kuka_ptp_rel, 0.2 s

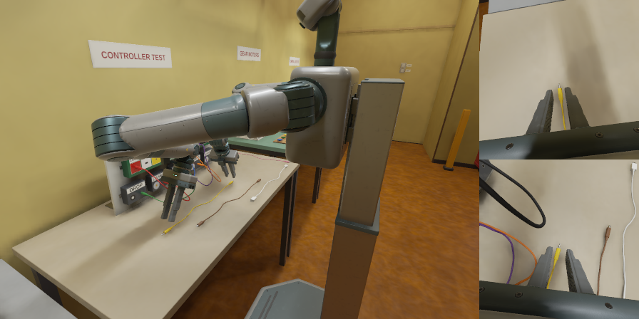R joints 87 13 -118 112 -102 94 4, 479 -135 58, 6 -50 -87, -99 -14 1, 27. L joints 81 39 -111 119 -113 101 -5, 479 302 58, 0 50 -87, 100 -1 0, 24. Torso joints 778. Base. Camera -108 846 564, 45 -82 -35, -88 -48 1

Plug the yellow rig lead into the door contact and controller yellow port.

L: PTP_REL {A1 -0.01, A2 0.00, A3 0.00, A4 -0.16, A5 -0.04, A6 -0.07, A7 -0.14}
